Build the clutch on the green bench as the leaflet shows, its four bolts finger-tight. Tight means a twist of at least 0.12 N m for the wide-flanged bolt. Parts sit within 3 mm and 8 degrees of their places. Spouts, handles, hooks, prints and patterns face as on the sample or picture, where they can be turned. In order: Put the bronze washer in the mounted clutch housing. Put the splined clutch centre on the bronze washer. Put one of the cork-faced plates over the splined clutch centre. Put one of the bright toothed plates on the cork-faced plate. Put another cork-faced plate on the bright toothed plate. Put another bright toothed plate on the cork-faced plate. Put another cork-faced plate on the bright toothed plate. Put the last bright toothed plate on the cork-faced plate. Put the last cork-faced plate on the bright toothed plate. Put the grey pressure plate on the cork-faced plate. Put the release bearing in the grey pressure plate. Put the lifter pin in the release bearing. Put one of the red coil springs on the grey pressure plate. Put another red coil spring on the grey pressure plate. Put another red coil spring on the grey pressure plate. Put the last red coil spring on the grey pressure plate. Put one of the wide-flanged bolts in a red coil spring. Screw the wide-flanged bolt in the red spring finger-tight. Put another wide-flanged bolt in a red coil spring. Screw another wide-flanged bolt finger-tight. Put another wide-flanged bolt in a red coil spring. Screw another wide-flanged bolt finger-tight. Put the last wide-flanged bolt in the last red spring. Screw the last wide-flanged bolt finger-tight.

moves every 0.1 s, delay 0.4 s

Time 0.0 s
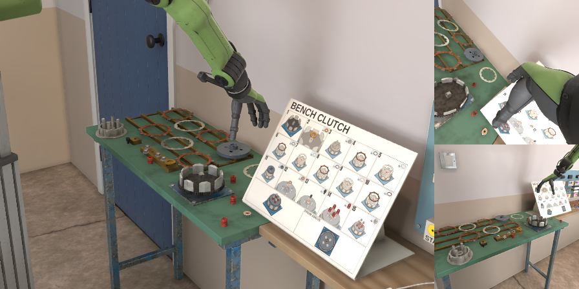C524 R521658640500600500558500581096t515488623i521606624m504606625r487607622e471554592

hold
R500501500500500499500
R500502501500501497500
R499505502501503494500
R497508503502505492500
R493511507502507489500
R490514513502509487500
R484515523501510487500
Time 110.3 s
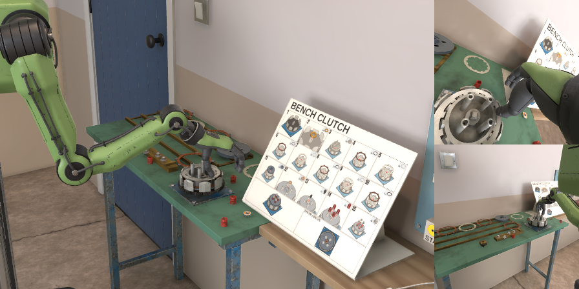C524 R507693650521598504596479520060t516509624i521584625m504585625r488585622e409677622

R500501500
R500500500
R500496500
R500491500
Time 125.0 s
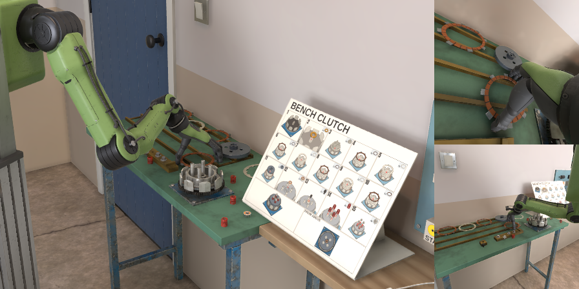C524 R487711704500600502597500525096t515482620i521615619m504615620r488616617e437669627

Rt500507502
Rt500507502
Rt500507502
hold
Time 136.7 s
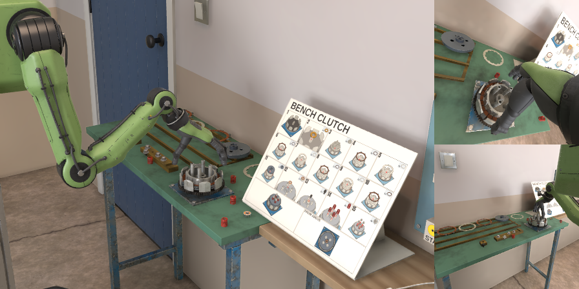C524 R489691658499600502599501516096t515479618i522615619m504615620r487616616e411678619

B500500568
B500500573
B500500577
R500499501 B500500579
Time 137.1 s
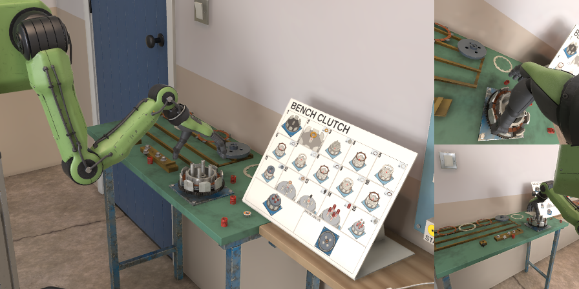C524 R489691671499600503597501525096t515479618i522615619m504615620r487616616e414678624

B500500578
B500500575
B500500570
B500500563
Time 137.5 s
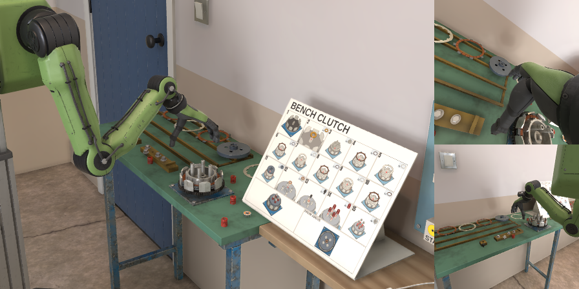C524 R483691698498600502589501545096t515479618i522615619m504615620r488616616e420678637

B500500553
R500500499 B500500542
B500500531
B500500518
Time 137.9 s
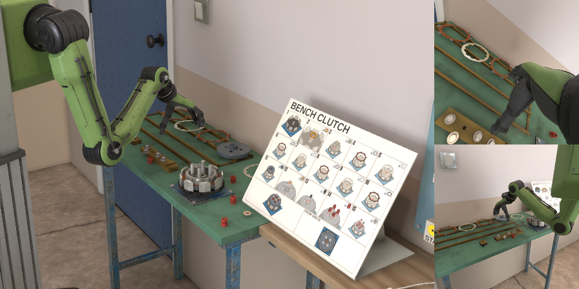C524 R471691724498600502577501564096t515479618i522615619m504615620r488616616e423678651

hold
R500500499
hold
hold
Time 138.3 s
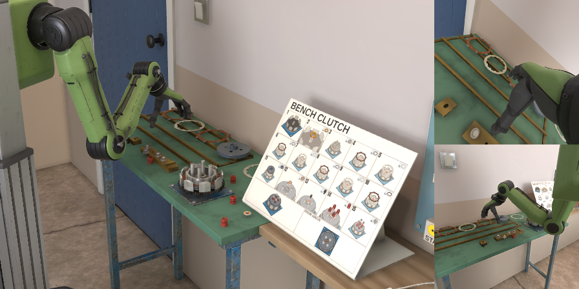C524 R461691738498600501568501573096t515479618i522615619m504615620r488616616e423678659

hold
R502500504
R504500510500499500500
R507500519500498500500
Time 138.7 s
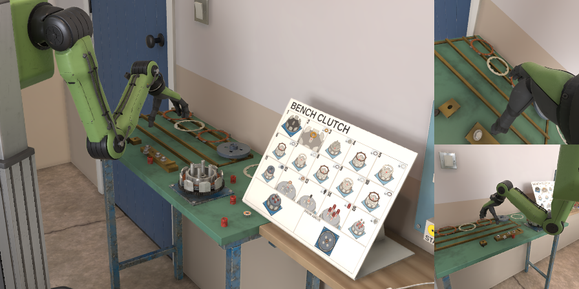C524 R460691739498600501567500574096t515479618i522615619m504615620r488616616e423678660

R511500527500498500500
R515499536500497500500
R518500542500497500500
R519500545501497500500
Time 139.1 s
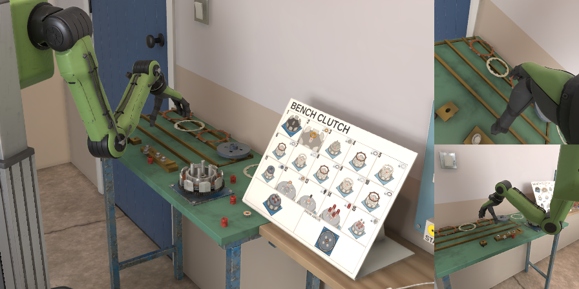C524 R461691742498600501567501575096t515478618i522615619m504615620r488616616e424678662

R518502546501497500500
R518508544500496500500
R516515539500497500500
R511523527501498499500
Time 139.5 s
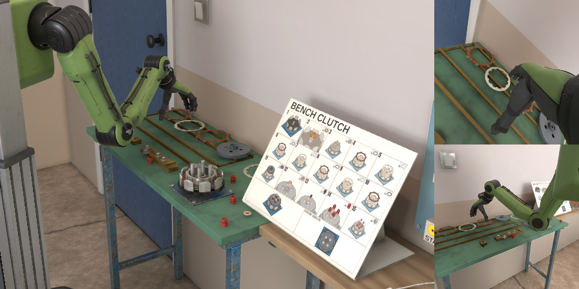C524 R468691758497600501564501577096t515478618i522615619m504615620r488616616e427674675

R507527515501499499500
R503523505501499499500
R501514501
R500507500
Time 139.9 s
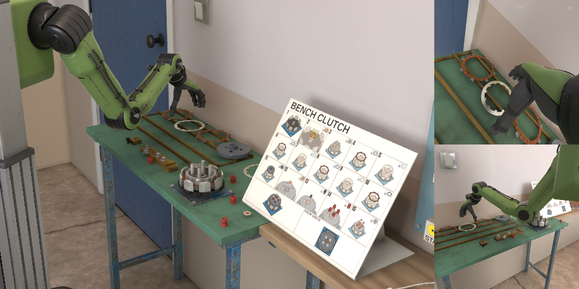C524 R475695775497600500560502580096t515478618i522615619m504615620r488616616e432667690

R500502500
hold
hold
R500504500
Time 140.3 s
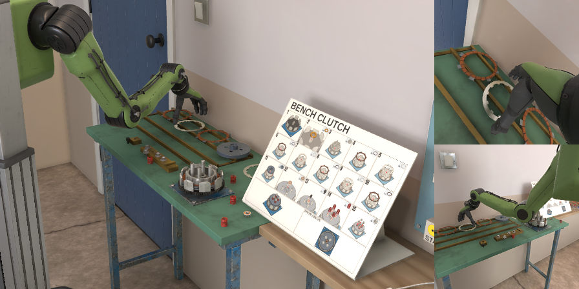C524 R476703778498600501559500581096t515478618i522615619m504615620r488616616e432666692

R500509500
R500514500
R500515501
R500513501
R500509500500500500500
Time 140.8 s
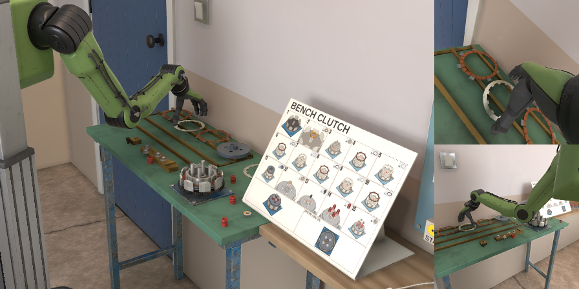C524 R476705778498600502559500581096t515478618i522615619m504615620r488616616e431666692

R500505500
hold
R500500500
hold
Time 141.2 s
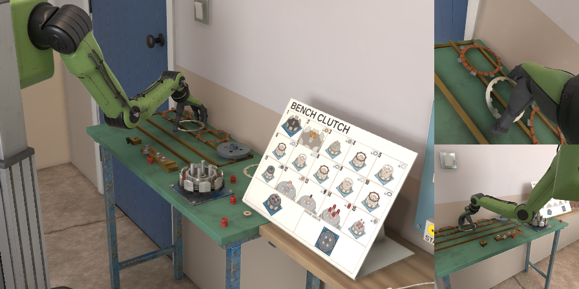C524 R476710778498600501559500581096t515478618i522615619m504615620r488616616e431667692

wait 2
Rt500501501
Rt501505503
hold
Rt501505502
Rt500505502
Rt499506502
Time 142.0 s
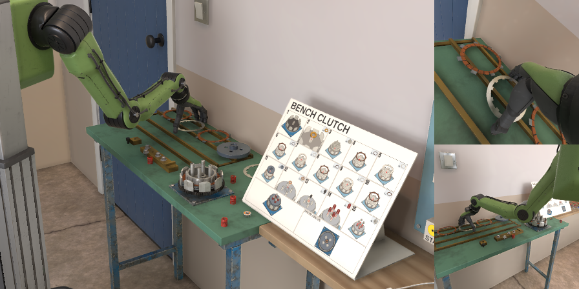C524 R476711778498600501559500581096t515479618i522615619m504615620r488616616e431667691

Rt499506502
Rt500507502
Rt500507502
Rt501507502
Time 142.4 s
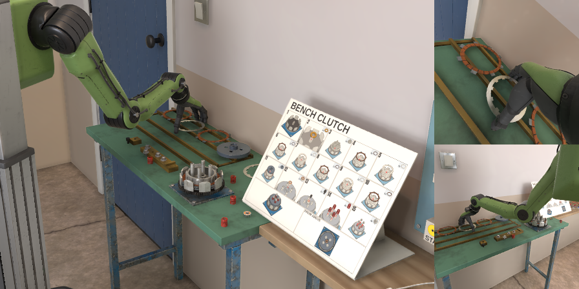C524 R476711778498600501559500581096t516485621i522615619m504615620r488616616e431667691

Rt500507502
Rt500508502
Rt500507501
Rt500506501m500499500
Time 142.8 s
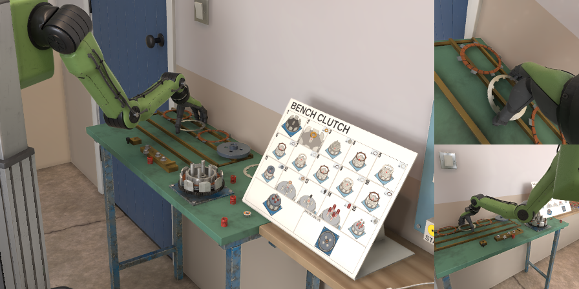C524 R476711778498600501559500581096t515492623i522615619m504615620r488616616e431667691

Rm500499501r499499501
Ri500497502m500497501r499497501
Rr499497501
Ri500497501r499497501
Rr499497501
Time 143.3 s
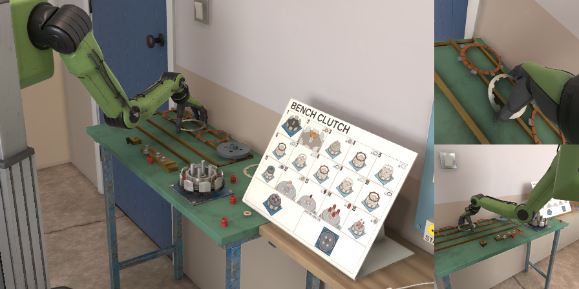C524 R476711778497600501559501581096t515496625i522616618m504616620r487616616e431667692

Rr499497501
Rt500505501r500497501
Rr500497501
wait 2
R500499500
R500497500
R500493500
R501490500
R501489500
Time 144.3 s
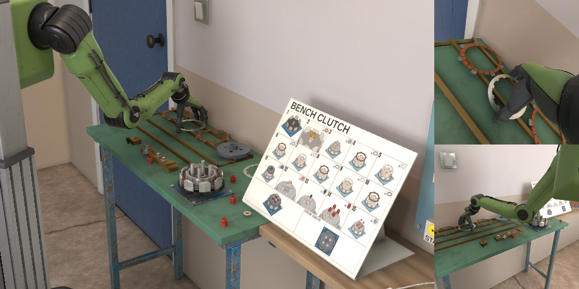C524 R476711778497600501559501581096t515495625i522614619m504615621r485612618e431667692

R500490500
hold
R500498500
hold
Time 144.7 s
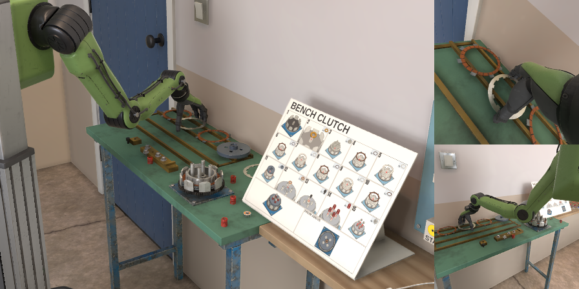C524 R476709778498600501559500581096t515495625i522614619m504615621r485612618e431667692

hold
R500497500
R500493500
R500487500
R500483498500501500500
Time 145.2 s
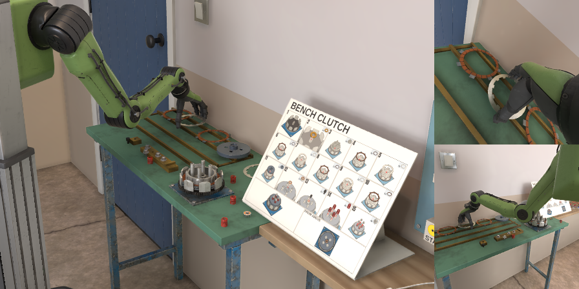C524 R476706778498600501559500581096t515495625i522614619m504615621r485612618e431666692

R500475492500502500500
R500470483499503500500
R500471470499506500500
R500478459500509500500
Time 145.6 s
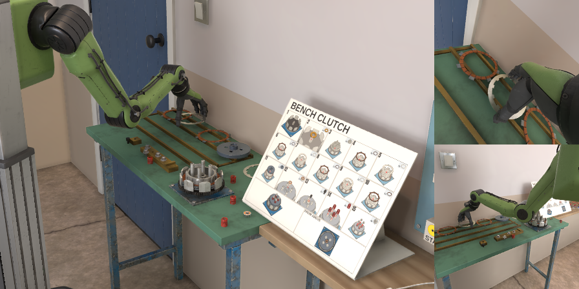C524 R476703778498600501559500581096t515495625i522614619m504615621r485612618e432666692

R500486453500511500500
R500493450499511500500
R501498449499512500500
R501500448499514500500
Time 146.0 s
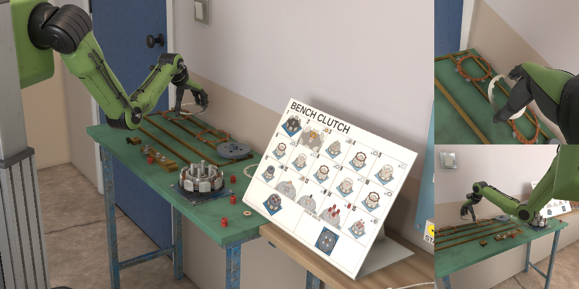C524 R476692771498600501563500578096t516495625i522614619m504615621r485612618e433668688

R501501448499515501500
R501501449499515500500
R501501450499516500500
R501500451499517500500
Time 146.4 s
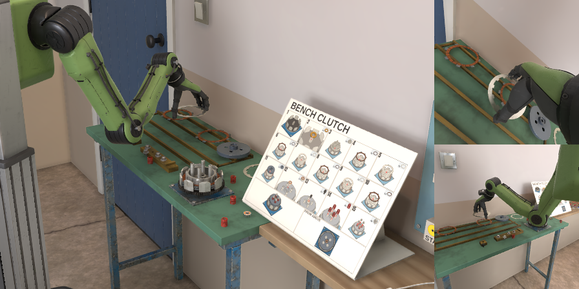C524 R477688750499600502575500566096t516495625i522614619m504615621r485612618e435673672

R501500457499516500500
R500500464499514500500
R500500475499510500500
R500500485499507500500
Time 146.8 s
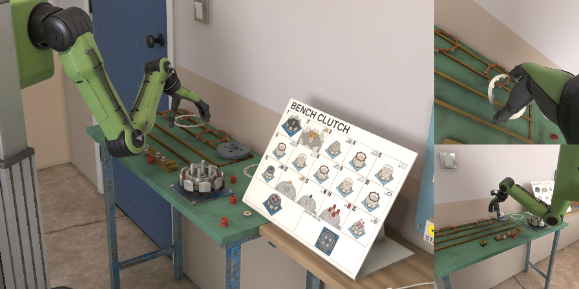C524 R477688729499600501588501548096t516495625i522614619m504615621r485612618e438673652

R501500493
R500500498
hold
hold
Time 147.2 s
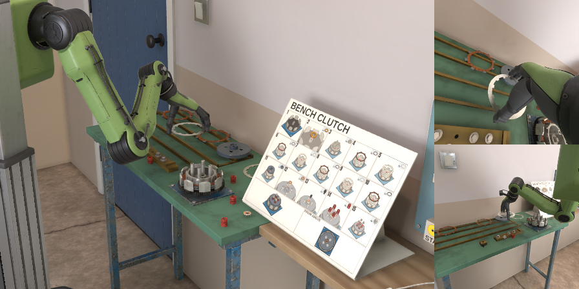C524 R477688713499600501595501530096t516495625i522614619m504615621r485612618e442670638

hold
hold
hold
hold
hold
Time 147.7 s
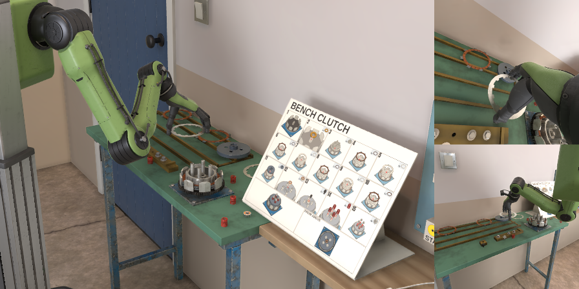C524 R477688712499600501596501527096t516495625i522614619m504615621r485612618e443669637

B500500496
B500500485
B500500469
R500500499 B500500453
B500500441
B500500432
B500500428
R499500499 B500500429
